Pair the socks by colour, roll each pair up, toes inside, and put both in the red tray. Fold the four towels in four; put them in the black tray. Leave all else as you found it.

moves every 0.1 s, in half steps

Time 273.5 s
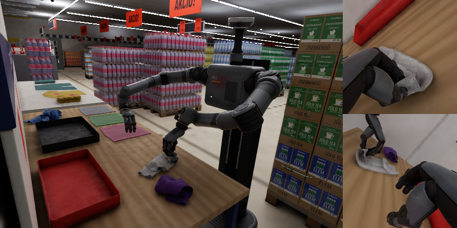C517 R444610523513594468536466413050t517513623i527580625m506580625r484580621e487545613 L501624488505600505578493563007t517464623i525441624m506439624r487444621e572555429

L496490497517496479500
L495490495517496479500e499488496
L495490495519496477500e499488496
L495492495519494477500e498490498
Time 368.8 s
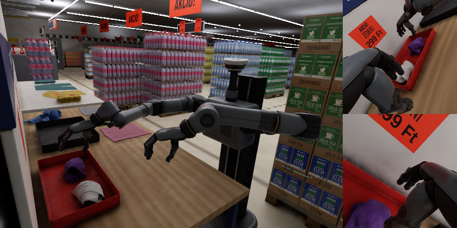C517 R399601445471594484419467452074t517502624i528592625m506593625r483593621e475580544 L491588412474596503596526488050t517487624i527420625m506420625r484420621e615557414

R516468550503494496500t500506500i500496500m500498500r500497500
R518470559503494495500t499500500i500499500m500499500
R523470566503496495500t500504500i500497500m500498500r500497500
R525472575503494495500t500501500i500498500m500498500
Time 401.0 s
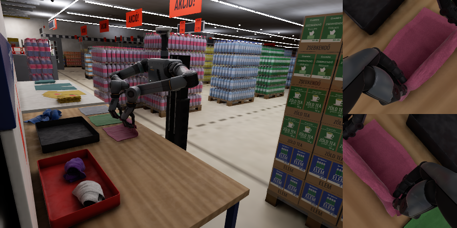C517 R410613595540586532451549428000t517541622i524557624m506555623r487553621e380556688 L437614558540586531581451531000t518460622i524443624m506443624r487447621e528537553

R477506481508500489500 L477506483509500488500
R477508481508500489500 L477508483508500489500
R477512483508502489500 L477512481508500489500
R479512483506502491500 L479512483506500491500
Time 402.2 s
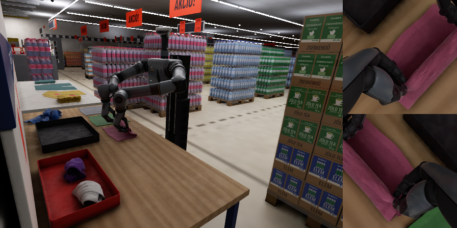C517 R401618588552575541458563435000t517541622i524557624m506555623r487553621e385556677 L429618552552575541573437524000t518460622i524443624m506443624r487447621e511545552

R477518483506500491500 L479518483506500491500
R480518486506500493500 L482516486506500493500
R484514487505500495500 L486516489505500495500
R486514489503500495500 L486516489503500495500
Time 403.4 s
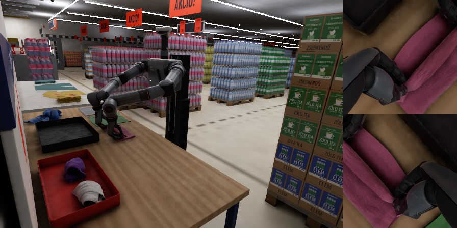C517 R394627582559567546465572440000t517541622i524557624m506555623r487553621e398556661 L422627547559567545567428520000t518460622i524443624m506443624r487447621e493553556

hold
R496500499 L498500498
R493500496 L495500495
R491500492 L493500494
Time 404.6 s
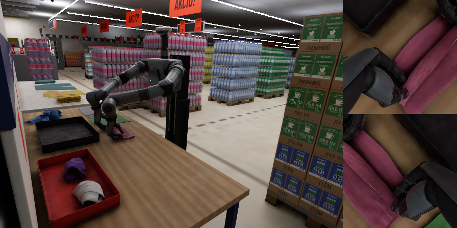C517 R393626581559567546465572440011t517533624i525561625m506561625r486560621e399554658 L421626546558567545567428520012t517467623i525439624m506439624r486439621e492552556

R500496502t500497500i500502500m500501500r500503500 Lt500504501i500497501m500497501r500496500
R500496502t500493500i501506500m500506500r499506500 L500496500t500506500i501494500m500494500r499494500
R500494500500500502500t500499500i500501500m500502500r500501500 L500494500t500502500i500498500m500498500r500498500
R502494500t500494500i501506500m500507500r499506500 L500494500500500502500t500506500i501494500m500494500r499494500
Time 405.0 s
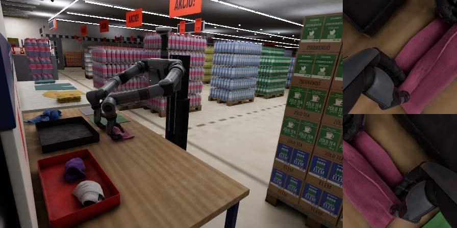C517 R392625581558568546464571440021t517528624i525565625m506565624r486565621e398554659 L421625546558567545567429520022t517472624i525434625m506434625r486434621e492552556

R502496500498500502500t500499500i500501500m500501500r500501500 L500496500t500502500i500498500m500498500r500498500
R500496502498500502500t500493500i501506500m500506500r499507500 L502496500500500502500t500506500i501494500m500494500r499494500
R500496502t500498500i500501500m500501500r500502500 L500494502498500502500t500502500i500499500m500499500r500499500
R500496500500500502500t500493500i501507500m500507500r499507500 L500494502498500502500t500506500i501494500m500494500r499494500
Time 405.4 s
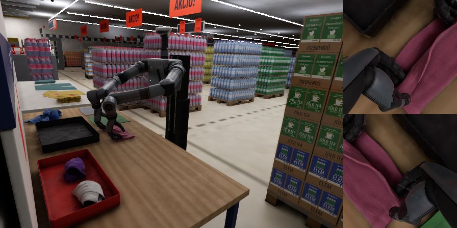C517 R392624582557569545464570439030t517523624i526570625m506570624r485571621e396555661 L421624546557569544568430521031t516477624i526429625m506429625r485429621e494552555

R500494500 L500496500
L500498500500500502500
hold
R500500500
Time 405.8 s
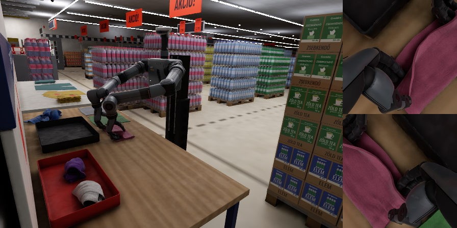C517 R392623582557569545463570439039t517519624i526575625m506575625r485575621e396555662 L421624546557570544569431521039t516481624i526425625m506425625r485425621e494551555

hold
hold
R496498497495500505500t500498500i500501500m500501500r500501500e490494510 L495498495497500505500t500502500i500499500m500499500r500499500
R493498494492500511500 L489496492492500509500i500498500m500498500r500498500
R491496494491500512500t500497500i500503500m500503500r500503500 L489496492490500510500t500503500i500497500m500497500r500497500
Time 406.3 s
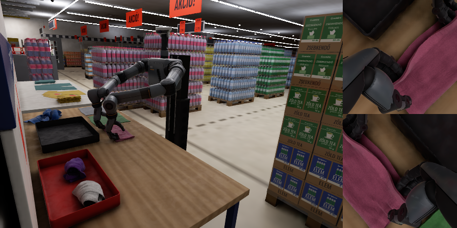C517 R391623581554573543461567437041t517518624i526575625m506576625r485576621e394554663 L420623545554573542571434523041t516482624i526424625m506424625r485424621e495551555

R491496494489500512500i500502500m500502500r500502500 L489498492491500512500i500498500m500498500r500498500
R493496494489500512500t500497500i500503500m500503500r500503500 L489496492491500514500t500503500i500498500m500498500r500498500
R493496494491500512500t500498500 L489494492489500512500i500498500m500498500r500498500
R491494494491500512500t500498500i500502500m500502500r500502500 L489492492489500512500
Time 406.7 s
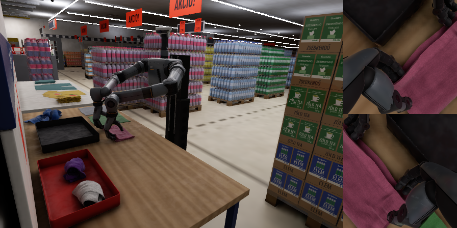C517 R389623579547580537455558432047t517515624i526578625m506579625r485579621e391554667 L417623543547580536577442527047t516485624i526422625m506421625r485422621e499550554

R489490492489500514500t500498500i500502500r500502500 L489492492489500514500t501502500i500498500m500498500r500498500
R489488492487500514500m500501500 L489488492489500514500
R491486494489500514500t500498500i500502500m500502500r500502500 L491484494491500514500t500502500i500498500r500498500
R493484494489500514500 L493484494489500516500i500499500m500499500
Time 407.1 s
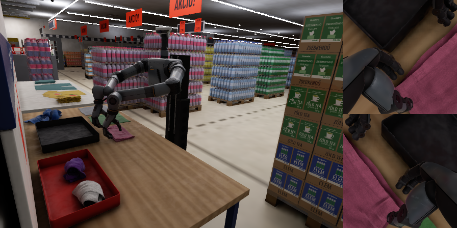C517 R387620577538588530449547427050t517513624i527580625m506580625r484580621e388554671 L415620541538587530583453531050t517487624i527420625m506420625r484420621e503549553

R495482495489500514500m500501500 L496484497489500516500
R498480500489500514500 L500480500489500514500
R504478503489500514500 L502476502489500514500e532482494
R505474505489500514500e481490525 L503474505489500514500
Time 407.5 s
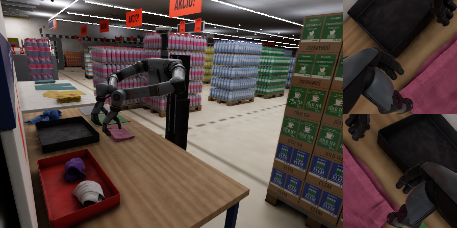C517 R386616576528594522445534424052t516513624i527581625m506581625r484581621e384553676 L414616540528594521587466535052t517487624i527419625m506419625r484419621e510546552

R507470506489500514500 L505470505489500514500
R509466506489500514500 L509466506489500514500
R511468508489500512500 L511468508491500514500
R505478505494500509500 L507480506494500509500
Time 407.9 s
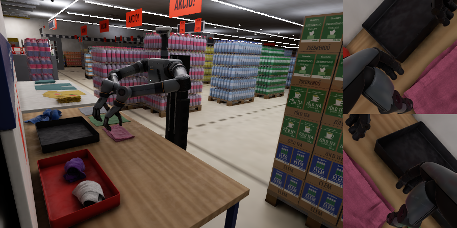C517 R388609577518597514442521422052t516513624i527581625m506581625r484581621e381551681 L415610541517598513590479537052t517487624i527419625m506419625r484419621e518542552

hold
R500500500500500500500
hold
R500500500
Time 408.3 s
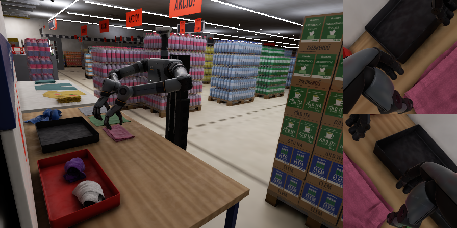C517 R388608578516598513441520421052t516513624i527581625m506581625r484581621e380551682 L415609541516598513590480538052t517487624i527419625m506419625r484419621e519542552

L502498502
hold
R491496512500496502500 L502500500500506502500
R475490532497490505500 L505500503497520504500
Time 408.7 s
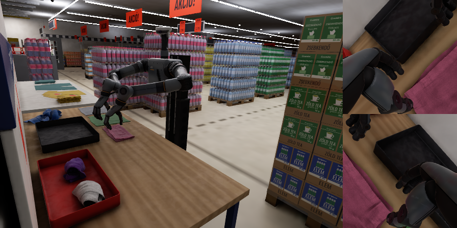C517 R387608579515598513442520421052t517513624i527581625m506581625r484581621e380551683 L415609541516598512591481536052t517487624i527419625m506419625r484419621e519542552

R464484548494484507500 L509500506495530505500t500501500i500499500m500499500
R462482553494482507500 L509500508495532505500
R462484553494484507500e478482567 L511502508495530505500
R463486552493484507500 L511504506497530505500
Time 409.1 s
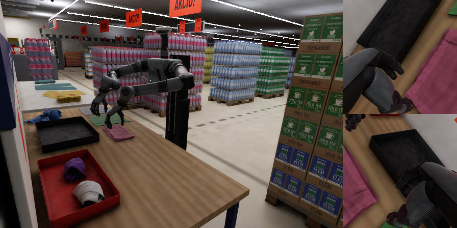C517 R379605589508599510451513414052t517512624i527581625m506581625r484581621e375548697 L417609542514599505598485515053t517488624i527419625m506418625r484419621e522540552

R465488550493484505500t500501500i500499500m500499500r500499500 L509504506497530505500r500499500
R465488550495486505500 L509502506497530505500
R465490552495486505500 L509504506499530506500t500501500i500499500
R465492552493486505500 L509504506501530506500
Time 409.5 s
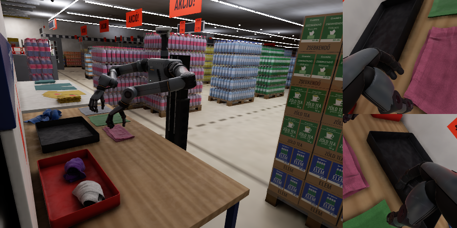C517 R371602600503600505461506408051t517513624i527580625m506580625r484581621e372546711 L419610544510599500599490492053t516488624i527418625m506418625r484418621e525539552

R465494550493486503500 L509504506499530504500m500499500
R466494548493486503500 L509506506499530504500
R465498550493488503500i500499500e505476556 L507508506501530504500
R465500550491488502500 L507508506503528505500
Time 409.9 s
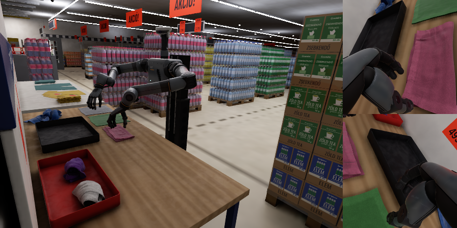C517 R363601611500600500471500404050t517513624i527580625m506580625r484580621e373542725 L421611545506600498595493470055t516489624i527418625m506417625r484418621e525539552

R466500548491488502500t500503500i500498500m500499500r500499500 L507508506502528502500
R466500548494488501500t501507499i500496499m500498499 L509510506502528502500
R468500548494488501500t500502500i500499500m500499500r500499500 L507510506502530502500
R468500548492488500500t500499500 L507514504502528502500
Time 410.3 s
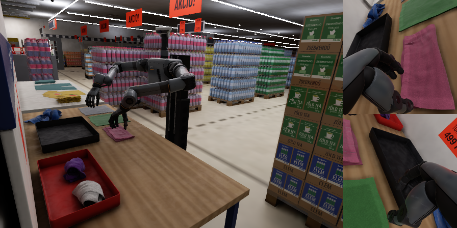C517 R355601622499600494480494402044t517518623i526577624m506579624r484580621e375537735 L422613546503600498586496450055t516489624i527418625m506417625r484418621e524542552

R468500548492488500500r500499500 L507516506504528503500
R469502549494490501500m500499500 L507516506502528502500
R469504549494490501500t500500499r500499500 L507516506502528502500
R469504549494488501500t500501500 L507518506502528500500e480508498
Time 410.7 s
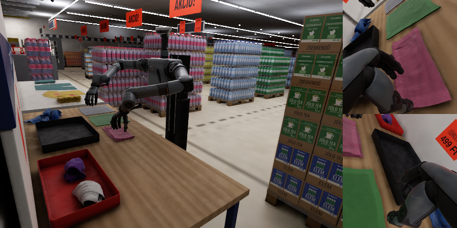C517 R348601632499599488489488401047t517515624i526578625m506579624r485579621e378532743 L424617547501600499574499432055t516489624i527418625m506417625r484418621e521545553

R469504549494490501500i500499500m500499500r500499500 L507520506502528500500e480512500
R470504547494490501500 L505520505502528502500e481518502
R478504536494492501500 L505516505502522500500e482512500
R490502516 Le492504500
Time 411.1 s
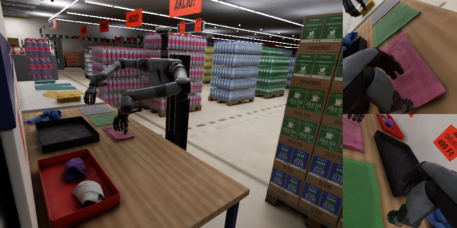C517 R342602641499598483496483402045t517516624i526578625m506578624r485578621e381530748 L425621548500600500559500419055t516489624i527418625m506417625r484418621e517548553

R497500504 L500500500500502500500
hold
hold
hold
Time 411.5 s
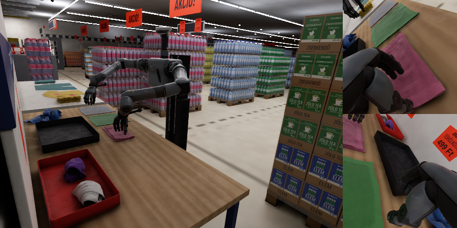C517 R342602642499598482496482402045t517516624i526578625m506578624r485578621e381530748 L425621548500600500558500418055t516489624i527418625m506417625r484418621e516548553

L497508504
L494518507
L494522507
L497520505
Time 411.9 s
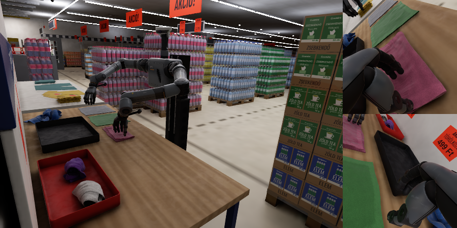C517 R342602642499598482496482402045t517516624i526578625m506578624r485578621e381530748 L424624549500600500558500418055t516489624i527418625m506417625r484418621e515550553

L499518504
L500516502
L500514500
L500514500
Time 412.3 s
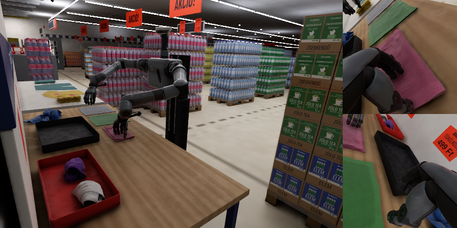C517 R342602642499598482496482402045t517516624i526578625m506578624r485578621e381530748 L424628550500600500558500419055t516489624i527418625m506417625r484418621e515552554

L500512500
L500510500
L502508500
hold
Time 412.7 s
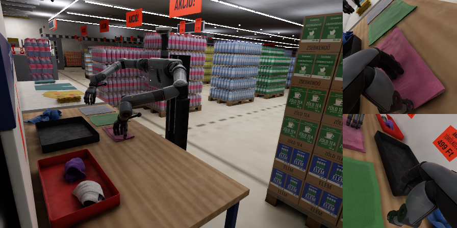C517 R342602642499598482496482402045t517516624i526578625m506578624r485578621e381530748 L424629550499600500558500419054t516489624i527418625m506418624r484418621e514553554

Lt501500500
Li500499500
Lt501498500i500502500m500502500r500502500
Lt501494500i500503500r501506500
Lt501487499i500507500m500503500
Lt501483498i499509499m500505499
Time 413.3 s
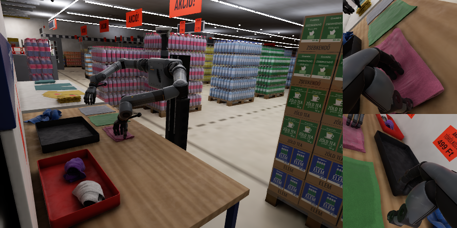C517 R342602642499598482496482402045t517516624i526578625m506578624r485578621e381530748 L424629550499600500558501418049t517485624i527420625m506419624r485422621e514553554

Lt501485498i499510499m500506499r500503500
Lt500489498i499509499m500506500r500505500
Lt500494499m500505500r501506500
Lt500498500m500504500r501506500
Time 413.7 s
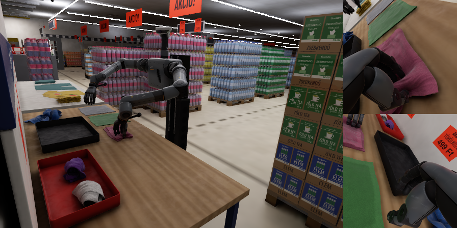C517 R342602642499598482496482402045t517516624i526578625m506578624r485578621e381530748 L424629550499600500558501418027t517471621i526429624m506426624r485427621e514553554

Lt500498500i500504500m500504500r500505500
Lt500499500r500504500
L503506496t500498500i500504500m500503500
Lt501492499i499507499m500504500r500503500
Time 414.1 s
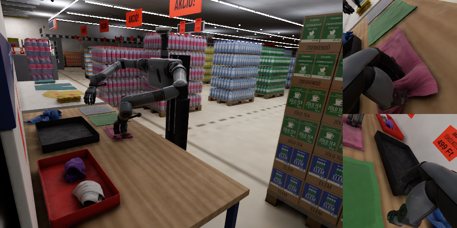C517 R342602642499598482496482402045t517516624i526578625m506578624r485578621e381530748 L424629550499600500558501418024t517470622i526430624m506429623r486432621e514553554

Lm500504500
Lt500492498i499507499m500504500r500503500
Lt500492498i499508499m500505500r500503500
Lt500492498
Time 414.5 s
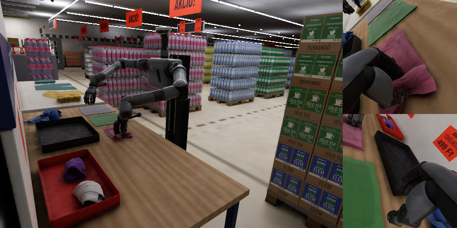C517 R342602642499598482496482402045t517516624i526578625m506578624r485578621e381530748 L424629550499600500558501419017t518467622i525434624m506433624r486436621e514553554

Lt501492498i499508498m500504499r500503500
Lt501491498i499508498m500504499
Lm500504499r500502500
hold
Lt500490497i499508498m500504499r500502500
Li499509498
hold
Lm500504499
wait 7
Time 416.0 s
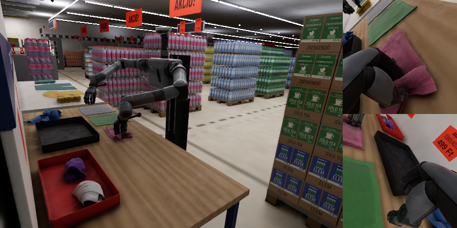C517 R342602642499598482496482402045t517516624i526578625m506578624r485578621e381530748 L423629550499600500558501419015t518466622i525435625m506435624r486439621e514553554

L502494498496500497500
L500482500495500495500
L497474504493500494500m500504499
L494472507493500494500r500501500
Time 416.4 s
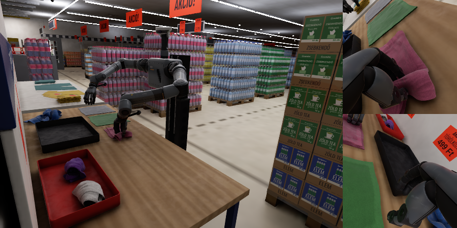C517 R342602642499598483496483402045t517516624i526578625m506578624r485578621e381530748 L424626550502600497558496419015t517466622i525435625m506435624r486439621e515551553

L494472507491500494500
L494474509491500494500m500504499
L492474511489500492500
L491474512488500491500
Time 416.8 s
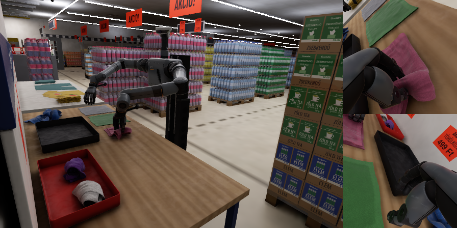C517 R342602642499598482496482402045t517516624i526578625m506578624r485578621e381530748 L422620552507599490558488419015t517466622i525435624m506435624r486440621e514547552

L489474516484500489500t501489497
L486474520482500488500i499508498e475482495
L483476521482500488500m500503499r500501500e470484496
L485480523482500486500m500504499e470488498
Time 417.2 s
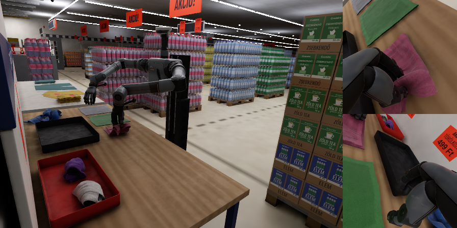C517 R342602642499598483496482402045t517516624i526578625m506578624r485578621e381530748 L420615555516596477556472422009t518463622i525439624m506437624r486440621e509544551

L485486523482502486500t500491497i499507498r500502500
L483492521482502488500
L483496523484500489500
L485500523486500489500
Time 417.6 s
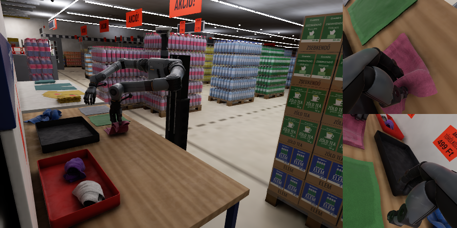C517 R342602642499598483496482402045t517516624i526578625m506578624r485578621e381530748 L417613560525590465552457426009t518464622i525439624m506438623r486442621e502543552

L485502521486500491500
L485502521486500491500t500490497m500503500
L485504523486500491500
L483506521486500491500
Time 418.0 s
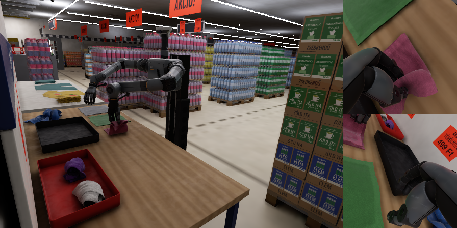C517 R342602642499598483496483402045t517516624i526578625m506578624r485578621e381530748 L413613564531584456549446432009t518464622i525440624m506438624r486442621e494544553

L483506521488502489500t501489497i499507498m500504499r500501500
L485508523488502491500
L485512523488500491500
L485512521488500491500t500488496i499507498r500501500
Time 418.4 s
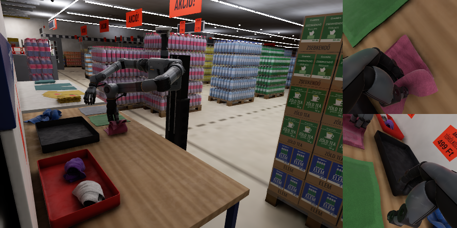C517 R342602642499598483496482402045t517516624i526578625m506578624r485578621e381530748 L410615569537577448544436437008t518464623i525440624m506439624r487443621e485546556

L489506514m500504499
Lr500501500
Li499508498
hold
